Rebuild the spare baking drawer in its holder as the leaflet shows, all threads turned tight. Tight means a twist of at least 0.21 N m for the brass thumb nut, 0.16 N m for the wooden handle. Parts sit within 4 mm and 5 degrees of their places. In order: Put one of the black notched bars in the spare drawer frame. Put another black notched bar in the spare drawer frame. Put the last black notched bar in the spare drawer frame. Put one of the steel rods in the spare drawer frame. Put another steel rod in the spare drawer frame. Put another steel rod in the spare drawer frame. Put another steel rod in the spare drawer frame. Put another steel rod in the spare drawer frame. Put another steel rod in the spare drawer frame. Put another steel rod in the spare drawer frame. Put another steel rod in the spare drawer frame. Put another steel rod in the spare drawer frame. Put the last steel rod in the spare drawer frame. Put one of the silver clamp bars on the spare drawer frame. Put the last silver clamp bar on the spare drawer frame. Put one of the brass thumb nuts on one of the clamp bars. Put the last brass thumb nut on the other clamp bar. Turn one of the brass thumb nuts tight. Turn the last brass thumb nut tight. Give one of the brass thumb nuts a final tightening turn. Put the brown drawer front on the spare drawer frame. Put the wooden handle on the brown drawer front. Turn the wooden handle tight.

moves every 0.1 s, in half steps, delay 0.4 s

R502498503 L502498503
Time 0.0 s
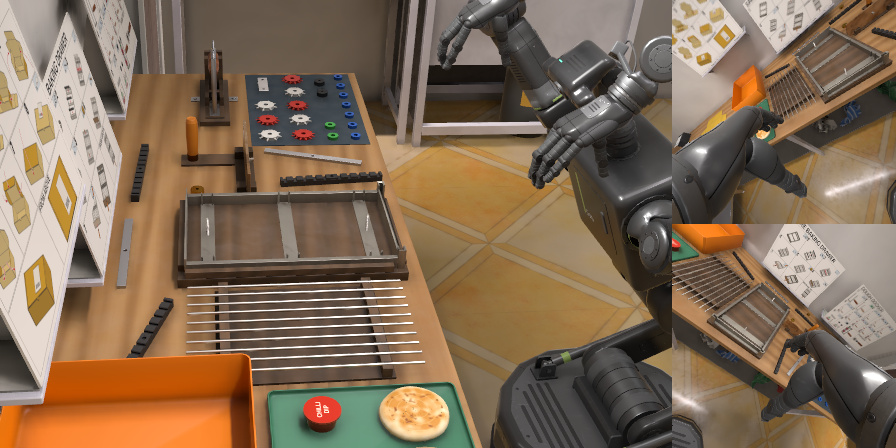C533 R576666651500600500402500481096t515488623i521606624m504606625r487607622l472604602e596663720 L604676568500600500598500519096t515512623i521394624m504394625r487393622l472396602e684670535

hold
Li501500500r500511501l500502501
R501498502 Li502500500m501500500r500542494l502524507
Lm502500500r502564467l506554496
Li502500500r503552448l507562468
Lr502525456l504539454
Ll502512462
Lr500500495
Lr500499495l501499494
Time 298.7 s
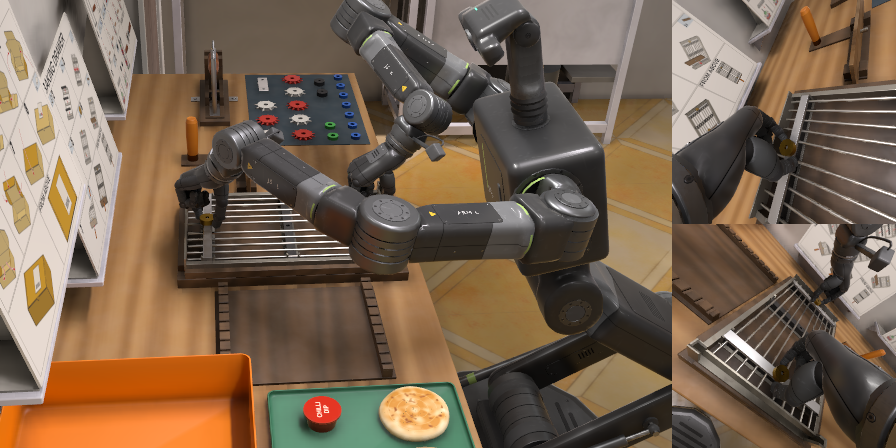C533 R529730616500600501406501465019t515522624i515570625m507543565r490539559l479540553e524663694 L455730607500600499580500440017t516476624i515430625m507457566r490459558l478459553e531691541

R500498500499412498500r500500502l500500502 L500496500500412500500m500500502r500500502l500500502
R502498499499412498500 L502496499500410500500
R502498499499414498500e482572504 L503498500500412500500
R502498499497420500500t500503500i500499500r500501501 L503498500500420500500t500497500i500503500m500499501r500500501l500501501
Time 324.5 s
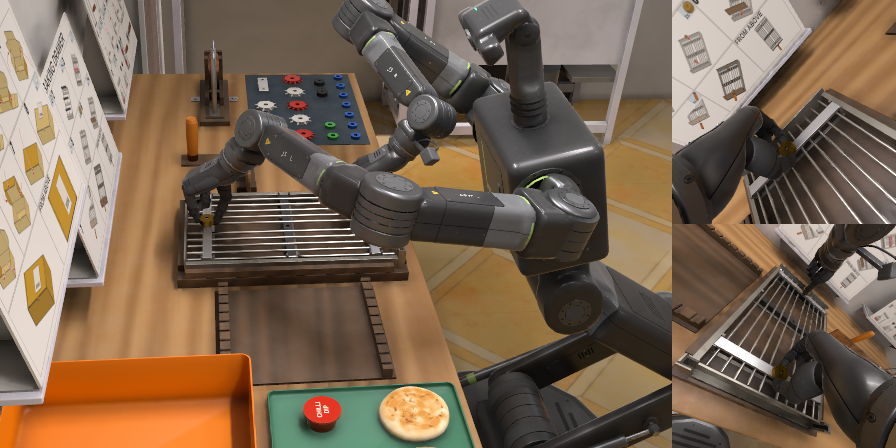C533 R529730616500600500400500491010t514530624i515564624m506545563r490543556l478542550e524660689 L454730607500600500599500486010t516470624i515436625m507455563r490457556l478458551e532682544

R502498499500508500500 L502496499501506502500
R502498499500510500500 L502496499501506502500
R502498499500510500500 L503496500500508500500
R502498499500508500500 L503496500500508500500
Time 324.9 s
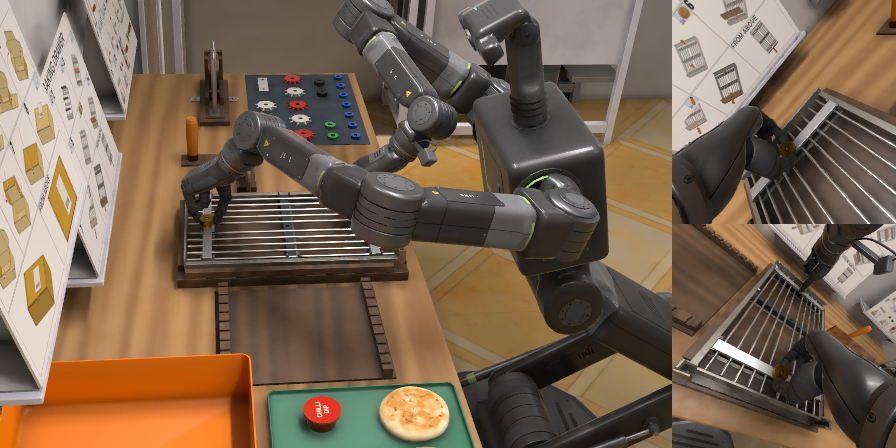C533 R529730616500600500400500496010t514530624i515564624m506545563r490543556l478542550e525659687 L454730607500600500598500481010t516471624i515436625m507455563r490457556l478458551e532682544

R503498500500508500500 L503496500500508500500
R503498500501508502500 L502496499500508500500
R502498499501508502500 L502496499500508500500
R502498499500508500500 L502496499500508500500
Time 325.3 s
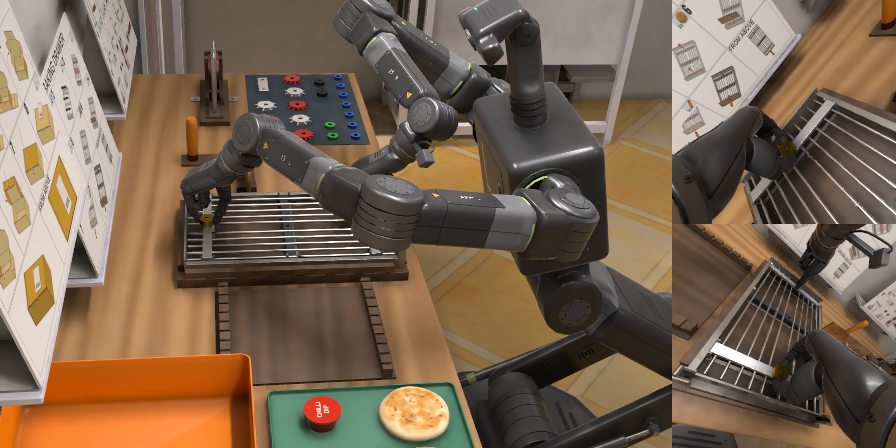C533 R529730616500600500400500502010t515530624i515564624m506545563r490543556l478542550e525659686 L454730607500600500597500476010t516470624i515436625m507455563r490457556l478458551e532683543

R503498500500508500500 L502496499500508500500
R503498500500510500500 L503496500500508500500
R502498499500498500500 L503498500500498500500
hold
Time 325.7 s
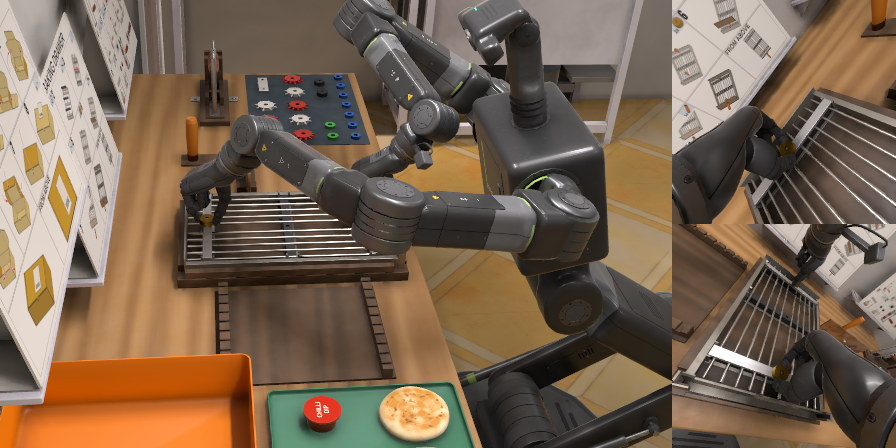C533 R529730616500600500400500506010t515530624i515564624m506545563r490543556l478542550e525658684 L454730607500600500596500472010t516470624i515436625m507455563r490457556l478458551e532684542

hold
hold
hold
L502498499500510500500
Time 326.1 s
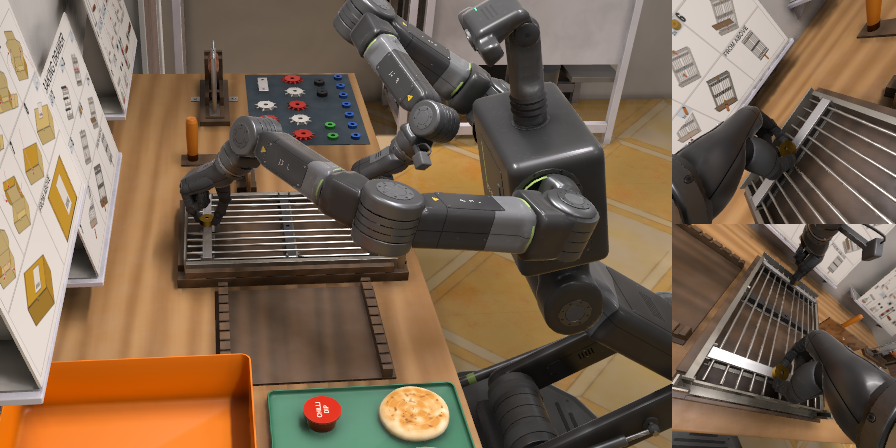C533 R529730616500600500400500507010t515530624i515564624m506545563r490543556l478542550e525658683 L454730607500600500596500471010t515470624i515436625m507455563r490457556l478458551e532684542

L502498499500522500500
L502498499500528500500
L502498499500528500500
L502496499500526500500
L502496499500526500500
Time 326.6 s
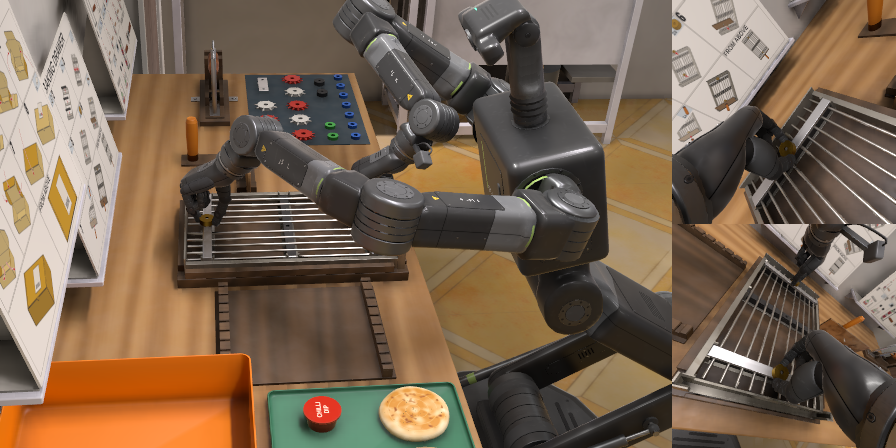C533 R529730616500600500400500506010t515530624i515564624m506545563r490543556l478542550e525659684 L454730607500600500595500469010t515470624i515436625m507455563r490457556l478458551e532684542

L503498500501528502500
L503498500501528502500
L503498500500528500500
L503496500500528500500
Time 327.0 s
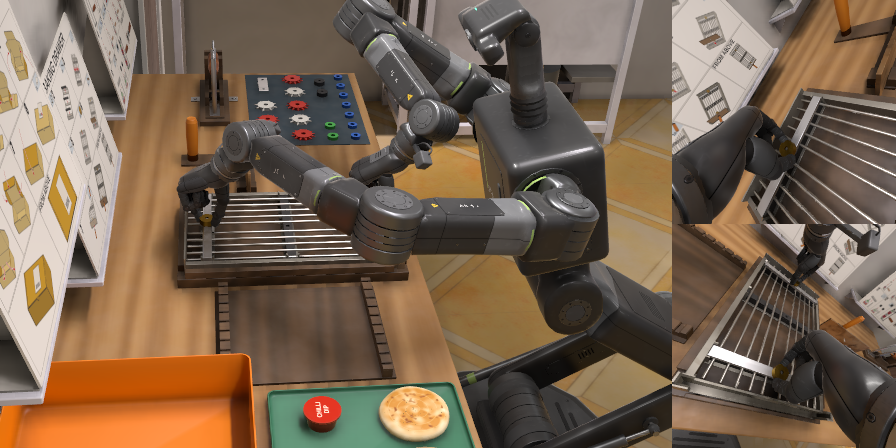C533 R529730616500600500400500506010t515530624i515564624m506545563r490543556l478542550e525659684 L454730607500600500587500451010t515470624i515436625m507455563r490457556l478458551e532687541

L503496500500528500500
L502498499500526500500e494508512
L502498499500528500500
L503496500500528500500
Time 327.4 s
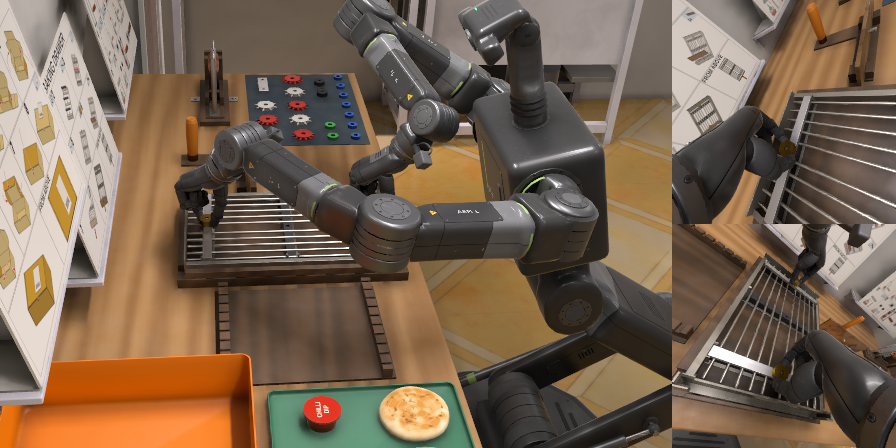C533 R529730616500600500400500506010t515530624i515564624m506545563r490543556l478542550e525659684 L454730607500600500576500435010t515470624i515436625m507455563r490457556l478458551e531691540

L503496500500528500500
L503498500500526500500
L503498500500526500500
L503496500500526500500
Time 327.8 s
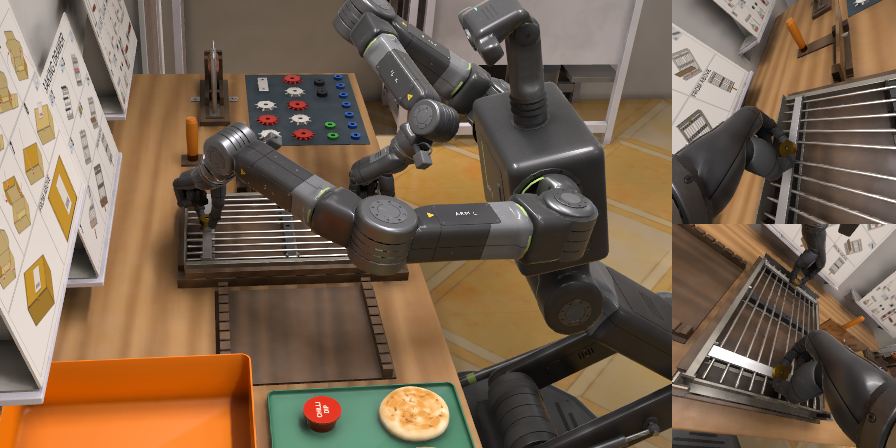C533 R529730616500600500400500506010t515530624i515564624m506545563r490543556l478542550e525659684 L454730607500600500563500422010t515470624i515436625m507455563r490457556l478458551e530693542

L503496500500522500500
L503498500500514500500
L503498500500510500500
L503498500500510500500
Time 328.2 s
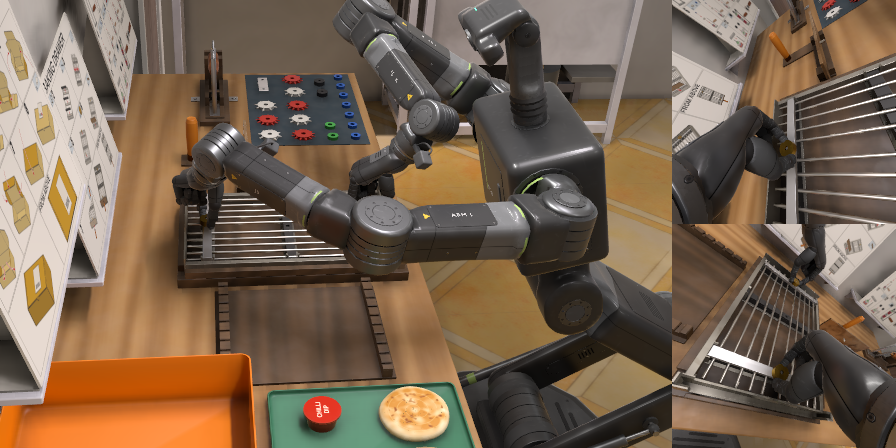C533 R529730616500600500400500506010t515530624i515564624m506545563r490543556l478542550e525659684 L454730607500600500547500412010t516470624i515436625m507455563r490457556l478458551e529695546

L503498500500510500500
L503498500500510500500t496467485
L503496500500510500500
L503496500500510500500
